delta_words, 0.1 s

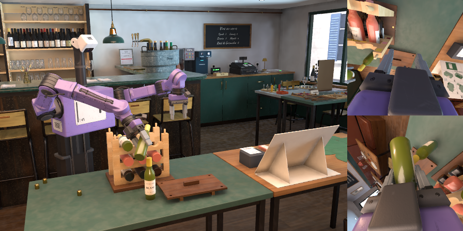R -139 456 1388, 54 76 -37, -60 65 46, 53. L 19 384 1671, 0 100 0, 93 0 36, 61. Base. Camera 1507, 0 22 98, 100 2 0

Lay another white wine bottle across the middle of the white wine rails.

R left 18 up 7 away 66 tipnear 14 ccw 14 tipleft 15 close 10 L right 0 tipaway 0 B500500500
